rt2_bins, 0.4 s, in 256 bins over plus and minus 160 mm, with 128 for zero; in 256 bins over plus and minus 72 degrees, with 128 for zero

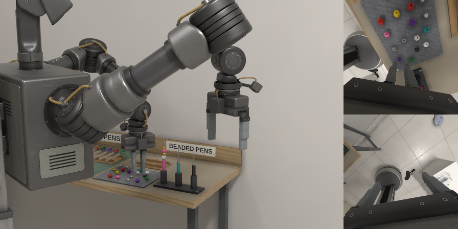R 428 -346 278, 0 0 -100, 0 -100 0, 110. L 482 168 59, 0 0 -100, 98 -19 0, 20. Camera -478 -1349 640, 58 79 -21, 81 -59 -1

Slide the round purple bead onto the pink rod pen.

0 128 128 128 128 128 128 0 125 130 120 128 128 131 209
